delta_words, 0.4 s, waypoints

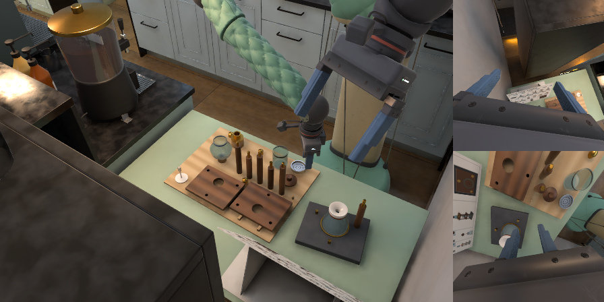R 193 930 845, 0 100 -1, -1 1 100, 38. L 121 391 413, -49 81 -33, -49 5 87, 110. Camera 1164, -5 72 69, 100 7 0

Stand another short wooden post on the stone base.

R left 76 down 6 away 53 tipaway 0 L left 2 up 1 away 2 tipaway 0
